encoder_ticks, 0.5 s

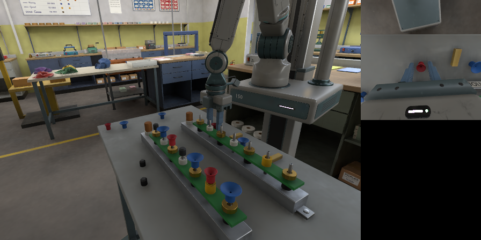R joints -14 33 -19 140 50 13 -46, 380 -22 18, 0 0 -100, 10 99 0, 36. Torso joints 530. Base. Camera 887 412 326, -58 -72 -40, -77 64 -4
1891,2422,1829,3640,2617,2199,1526,36,530,0,0,2048

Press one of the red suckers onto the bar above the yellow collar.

1891,2423,1830,3640,2618,2198,1527,19,529,0,0,2048
